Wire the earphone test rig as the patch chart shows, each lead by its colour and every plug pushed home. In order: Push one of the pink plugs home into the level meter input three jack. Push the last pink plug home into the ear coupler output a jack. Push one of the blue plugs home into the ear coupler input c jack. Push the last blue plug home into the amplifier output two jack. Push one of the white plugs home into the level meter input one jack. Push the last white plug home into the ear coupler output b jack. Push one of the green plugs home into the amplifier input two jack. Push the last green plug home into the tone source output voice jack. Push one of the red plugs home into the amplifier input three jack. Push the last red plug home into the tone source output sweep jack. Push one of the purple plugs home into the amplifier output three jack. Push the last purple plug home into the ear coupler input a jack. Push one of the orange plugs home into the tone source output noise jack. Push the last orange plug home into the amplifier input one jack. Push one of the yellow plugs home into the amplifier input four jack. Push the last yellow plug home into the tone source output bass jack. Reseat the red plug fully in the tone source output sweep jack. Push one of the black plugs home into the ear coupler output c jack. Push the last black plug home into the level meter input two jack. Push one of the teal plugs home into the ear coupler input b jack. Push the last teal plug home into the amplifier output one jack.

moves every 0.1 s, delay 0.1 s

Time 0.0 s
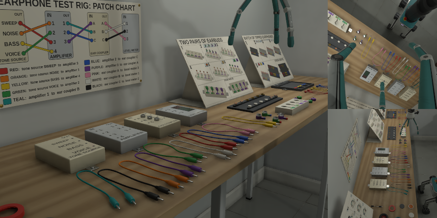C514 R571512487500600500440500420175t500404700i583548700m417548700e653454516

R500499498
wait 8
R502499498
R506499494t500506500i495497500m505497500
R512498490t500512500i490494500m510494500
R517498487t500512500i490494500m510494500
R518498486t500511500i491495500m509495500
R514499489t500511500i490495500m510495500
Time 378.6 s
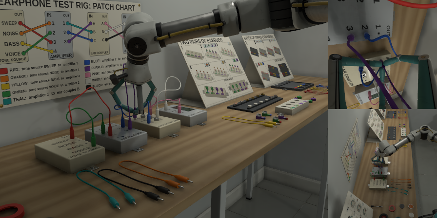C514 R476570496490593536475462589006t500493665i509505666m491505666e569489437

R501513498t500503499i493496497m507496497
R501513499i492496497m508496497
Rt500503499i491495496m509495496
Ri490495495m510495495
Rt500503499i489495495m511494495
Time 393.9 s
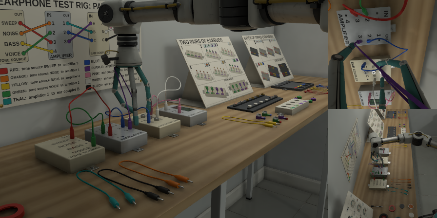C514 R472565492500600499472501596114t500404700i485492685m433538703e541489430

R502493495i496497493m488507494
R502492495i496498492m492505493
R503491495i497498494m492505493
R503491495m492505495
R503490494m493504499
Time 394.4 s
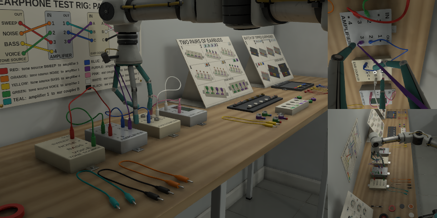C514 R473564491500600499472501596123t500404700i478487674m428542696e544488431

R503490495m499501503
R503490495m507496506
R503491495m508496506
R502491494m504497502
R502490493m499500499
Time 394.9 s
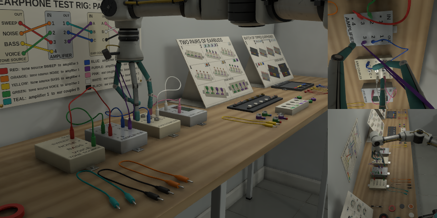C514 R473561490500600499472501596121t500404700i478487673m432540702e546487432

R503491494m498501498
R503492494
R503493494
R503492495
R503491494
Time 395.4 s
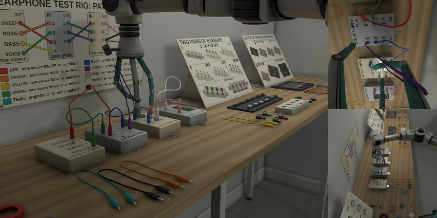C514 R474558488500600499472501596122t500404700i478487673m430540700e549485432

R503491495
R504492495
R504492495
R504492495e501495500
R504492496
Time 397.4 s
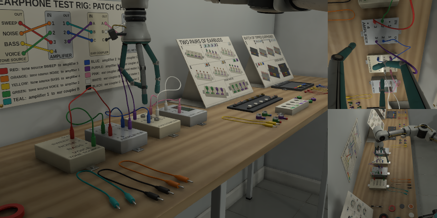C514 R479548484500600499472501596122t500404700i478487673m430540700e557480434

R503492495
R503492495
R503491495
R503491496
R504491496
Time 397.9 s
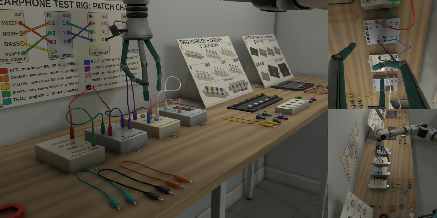C514 R480545483500600499472501596122t500404700i478487673m430540700e559479434

R504492496
R503493496
R503495496
R502496497
hold
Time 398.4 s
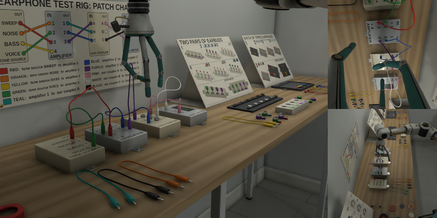C514 R482543482500600499472501596122t500404700i478487673m430540700e561478434

hold
hold
R500494498t500503500i517510500m502499500
R500488498t500508500i537522494m507496500
R501479495500499500500t500511500m510494500
R503472491500498500500t500511500m510494500
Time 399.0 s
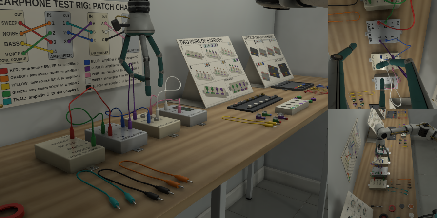C514 R482542482500600499472501596104t500408700i495497672m433539700e561478434

R506468482499495499500t500511500m510494500e505487498
R510469472498492498500t500511500m510494500e511487499
R515475458497487497500t500511500m510494500e521488500
R519482447496483497500t500511500m510494500
R522488439495481496500t500511500m510494500
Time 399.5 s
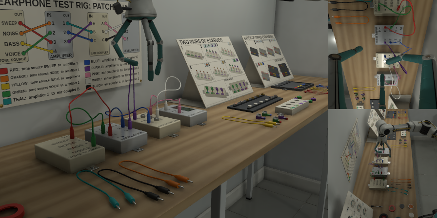C514 R484531475501600498465502593086t500427700i515509668m450529700e565473434

R524493435495480496500t500511500m510494500
R523500435495480496500t500511500m510494490
R522507438495480496500t500511500m511494480
R521517444495482496500t500511500m510494471e519507502
R518528449495484496500t500511500m509495479
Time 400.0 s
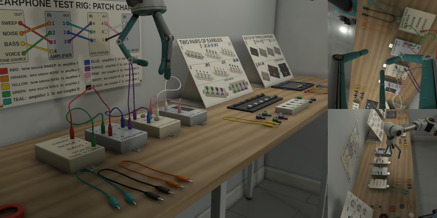C514 R494530448508599494439510579057t500448700i515509668m470517684e578473435

R516539455495486496500t500512491m508496489
R515545458495487497500t500512480m508496497
R514550460496488498500t500512470m505497499
R514552461497488498500t500511478m505497500
R513552462497489498500t500511489e505518502
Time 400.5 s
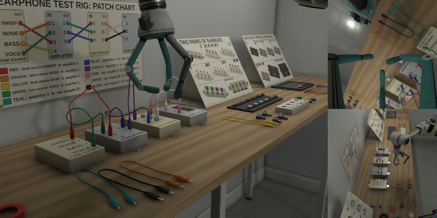C514 R500544433513599490427516567035t500467678i515509668m482511668e582478436

R513551463497489498500t500510498
R512546465497490498500t500505500
R511541469497491498500t500505500
R508531476498493499500t500502498i497498498m503498498
R506522483498495499500t500502500i500499500m500500499
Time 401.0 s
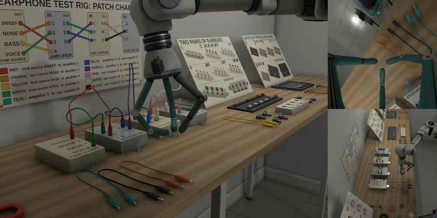C514 R505564419518598489419521555024t500480668i515509668m485509668e583485436

R504512489499497500500i501500500m499500500
R502505494
hold
hold
hold
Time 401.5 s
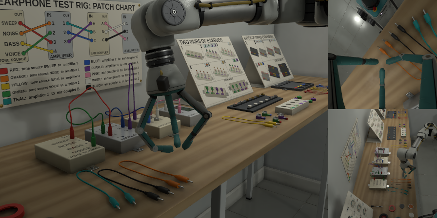C514 R507570415519597488417522551023t500482668i516509667m485508667e583487437

R501502497500501500500
R501505495500502500500
R503512491500505500500
R504517487500508500500
R505522484500510500500
R505525483500510500500
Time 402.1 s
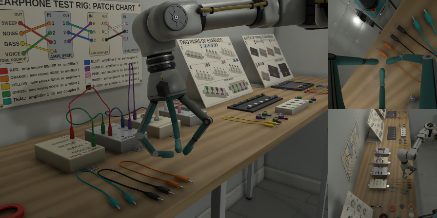C514 R508573413518597487419522554023t500482668i516509667m485508667e584489437

R504525485500509500500
R503523489500507500500e501508500
R502518492
R501514495
R501509497
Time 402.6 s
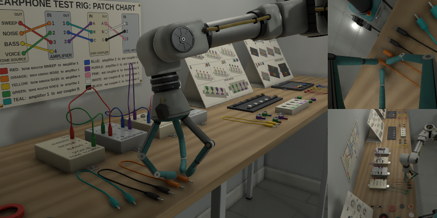C514 R509583408517597485426523563023t500482668i516509667m485508667e584493437

R500506498
Rt500501500i500500501
hold
Ri501501502
hold
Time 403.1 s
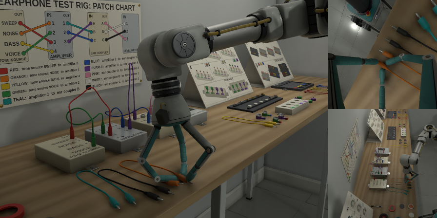C514 R509584407517597485426522563022t500481667i514508666m484508667e584493437

Rt500502501i502501503
Rm500501501
Rt500500501i499499502m502499501
R501504499i497497501m504498500
Ri497497500m505498500
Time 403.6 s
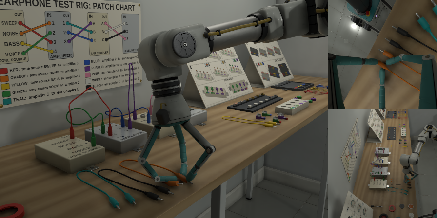C514 R509584407516598485426522563022t500481667i514509667m485508667e584493437

Ri496497500m504498500
Rt500501500i496498501m504498501
Ri500500501m500500501
Rt500505498i496498498m504498498
R501503499500500499500t500507497i494497497m506497497
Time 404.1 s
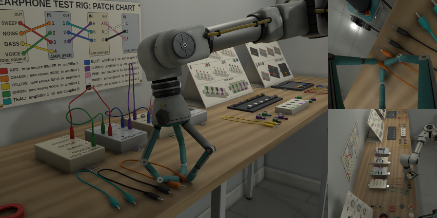C514 R509585407517598485426522563016t500480667i510505667m490505667e584493437

Rt500507497i493497496m507497496
Rt500507498
Rt500507497i493496496m507496496
hold
Rt500507497i491495496m509495496
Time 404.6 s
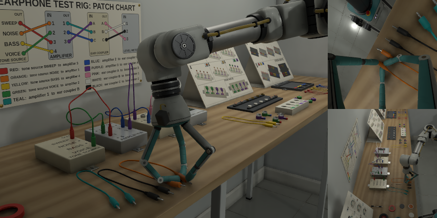C514 R509585407517597485426522563013t500483665i509505666m491505666e584493437

hold
hold
R500500499t500509496i490495494m510495494
R501498499t500510496i489494494m511494494
R501492499
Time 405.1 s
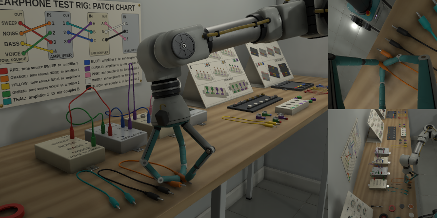C514 R509585407517597485426523563012t500483665i509505666m491505666e584493437

R501484498500501500500i488494493
R502473496501502500500t500508497i488493493m512493493
R503461494501503500500
R505449492501505500500
R506441490501506501500e513477497
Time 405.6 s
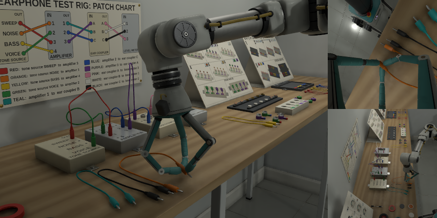C514 R510578407517597486427522565009t500485665i509504666m491504666e586491437

R507434489501508501500e514474496
R508431488502508501500e516474496
R509429487501509500500e513473495
R509428487501509500500
R509428487501509500500
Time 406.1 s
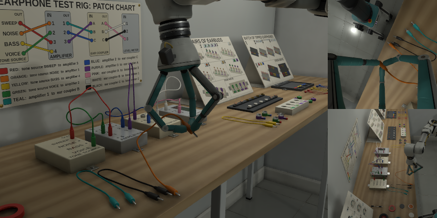C514 R512554403514598486433520572009t500485665i509504666m492504666e591481435

R509428487501508500500
R508430489502509500500
R508432491502509500500
R506438498502511500500e506477493
R504445506502512501500e507480493
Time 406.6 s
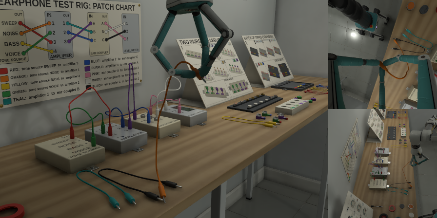C514 R515526399511599487442517580009t500485665i509504666m492504666e594471433

R502452514502513501500
R500459521502514501500
R499465525502515501500
R497470527502515501500
R497476527503514501500
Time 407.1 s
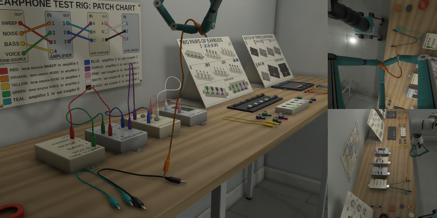C514 R516508405507599488457514589009t500485665i509504666m492504666e595464431

R496481528503513501500
R496488529503512501500
R495493529503511501500
R496496527503510501500
R496498523502508501500
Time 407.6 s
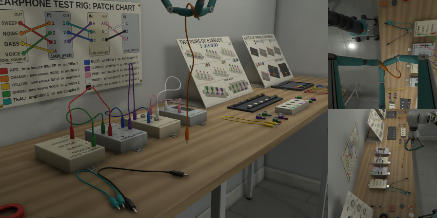C514 R514501417504599489474511596009t500485665i509504666m492504666e596463430

R497498517502506501500
R497499512501504500500
R498499507501503500500
hold
hold
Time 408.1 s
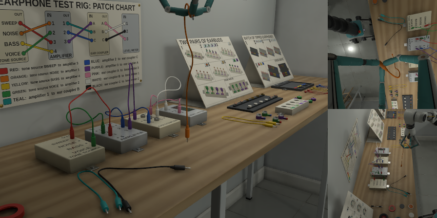C514 R512501425502600491482509598009t500485665i509504666m492504666e595464431

hold
hold
R500498498
hold
hold
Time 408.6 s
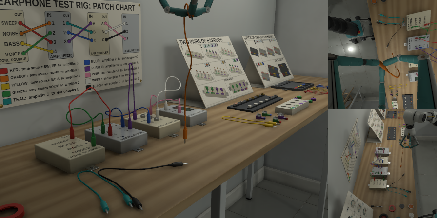C514 R512501425502600491483509598009t500485665i509504666m492504666e595464431

hold
hold
R499501496
R498504494501500500500
R495511492502500501500
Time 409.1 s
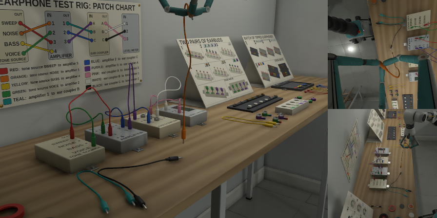C514 R512501425502600491483509598009t500485665i509504666m492504666e595464431

R493518491504500501500e503505501
R492527492507500501500e505506501
R491533494509500502500
R488538497511500502500
R485541500512500503500
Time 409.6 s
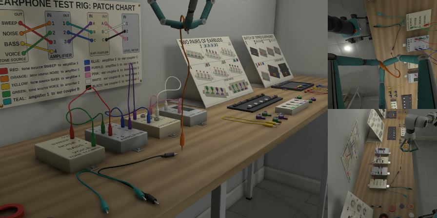C514 R510509423501600497483503598009t500485665i509504666m492504666e595465431

R479543504514500503500
R473543507515500503500
R466543510516500503500
R460543512516500503500
R456544514516499504500e467512506
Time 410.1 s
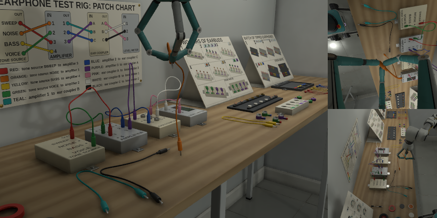C514 R501526426498599515483485597009t500485665i509504666m492504666e591469433

R454543514516499504500e463511505
R453541514516499504500
R451537514516500504500
R448531514515500504500
R445523513514500503500
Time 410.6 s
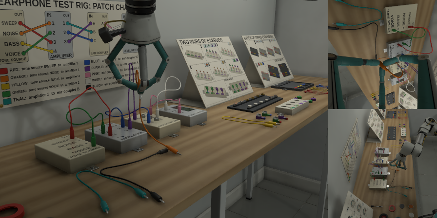C514 R483542434494593536484464592009t500485665i509504666m492504666e574473435

R441515512513500503500e446506493
R438509511512500503500e443503489
R437506511511499503500
R440506510510499503500
R448511510508499502500
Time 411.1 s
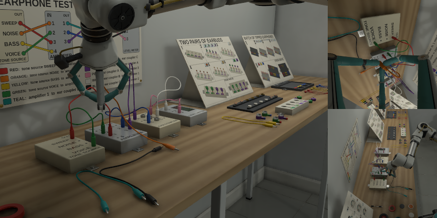C514 R457549441491585552485448584009t500485665i509504666m492504666e548476431

R458517510507500502500
R471526509
R483532509e484519496
R493535510502499501500e492518499
R499533511
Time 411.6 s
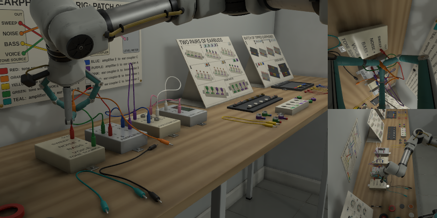C514 R443558445490581557486442580009t500485665i509504666m492504666e537482427

R503527511
R505519511
R505511509
R504506507
hold
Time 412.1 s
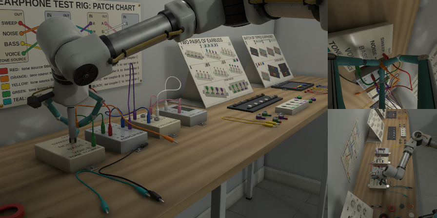C514 R444567450490581558486441580009t500485665i509504666m492504666e538486428

hold
hold
hold
hold
hold
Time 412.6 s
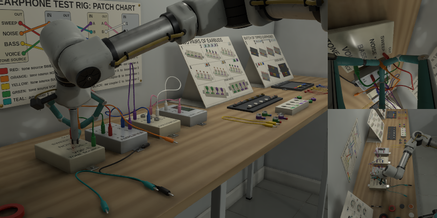C514 R444568451489581558486441579009t500485665i509504666m492504666e539487429

hold
hold
hold
hold
hold
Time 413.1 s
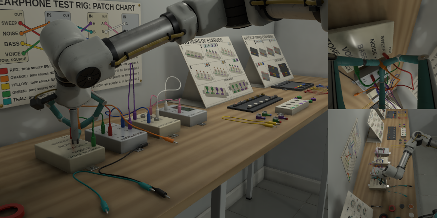C514 R444568451489581558486441580009t500485665i509504666m492504666e539487429

hold
hold
hold
hold
hold
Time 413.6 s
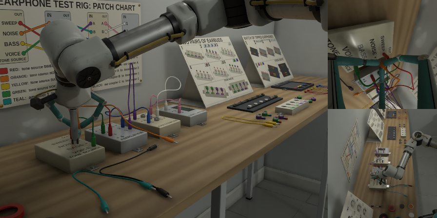C514 R444568451489581558486441580009t500485665i509504666m492504666e539487429

hold
hold
hold
hold
hold
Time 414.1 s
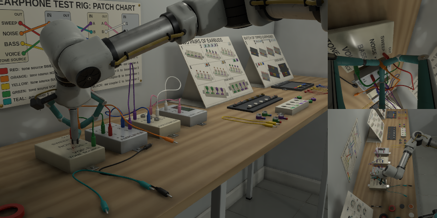C514 R444568451489581558486441580009t500485665i509504666m492504666e539487429

hold
hold
hold
hold
hold
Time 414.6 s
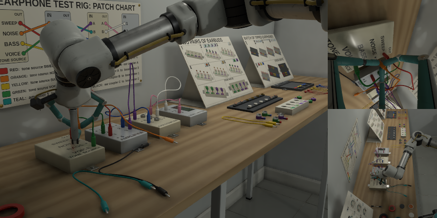C514 R444568451489581558486441580009t500485665i509504666m492504666e539487429

hold
hold
hold
hold
hold
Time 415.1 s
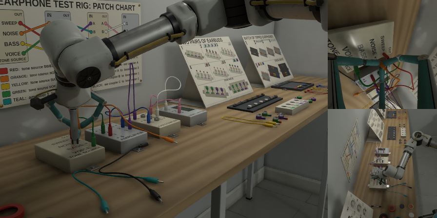C514 R444568451489581558486441580009t500485665i509504666m492504666e539487429

R500500500501501501500
R500502501501501502500
R500505501
R500507501501500502500
R501507499
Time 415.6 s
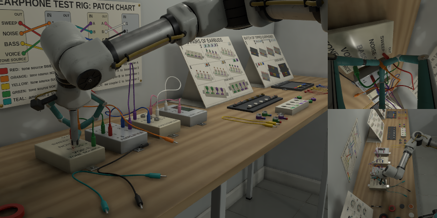C514 R444568452489580559487440579009t500485665i509504666m492504666e539488429

R501507497
R501506495
R501505495
R501507495
R501508496
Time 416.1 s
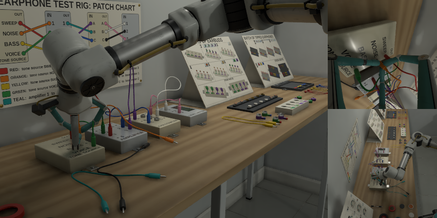C514 R444571451488580559488440579009t500486665i509504665m492504665e539489429

R500508497
R500507498
hold
hold
hold
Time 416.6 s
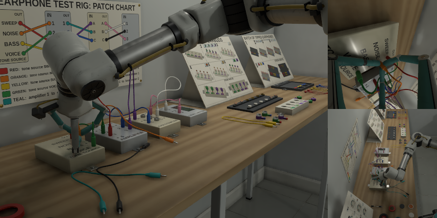C514 R444572451488580559488440579008t500487664i508504665m492504665e539490429

Rt500507497i487494495m512494495
Rt500506498i490495496m510495496
Rt500501500i497499499m503499499
R501502499t500496502i505503501m495503502
R501500499t500495503i507504502m493504503
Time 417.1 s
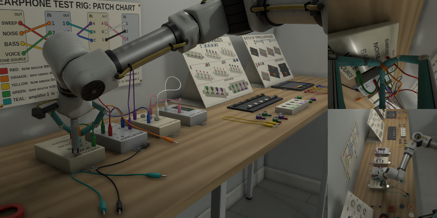C514 R444572451487580559488440579008t500488665i509505666m492505665e539491429

R501497499497500499500t500494503i507504502m493504502
R501494498493500498500t500494503i504502501e501492500
R501492497487500496500t500495503m499501500e502490500
R501489495483500495500t500496503i500502501
R501489495482500495500t500499501
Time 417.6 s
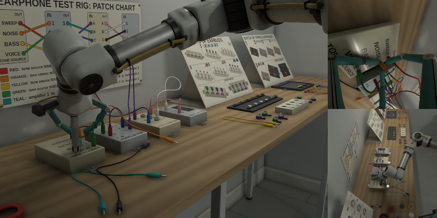C514 R444572450489584554486445582024t500481668i516508667m484509667e540489429

R501491495484500496500t500502499i499500500
R500494496
hold
hold
hold
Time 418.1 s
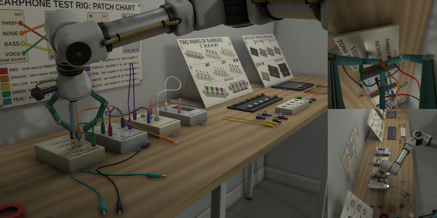C514 R445570448494592538484462591023t500482668i515509668m485509667e540487429

hold
Rt500503500i498498500m502498500
Rt500506500i496497500m504497500
Ri496497500m504497500
Rt500506500i496498500m504498500
Ri495498500m504498500
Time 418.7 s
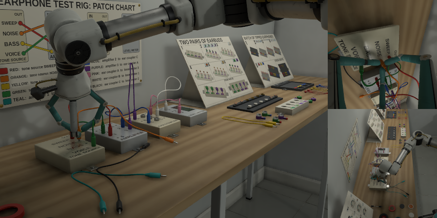C514 R445570448494593537484462591013t500488668i511506667m489507667e540487429

Rt500502499i497499499m502499499
Rt500507495i491495495m509495495
Rt500510494i488493493m512493493
Ri488494493
hold
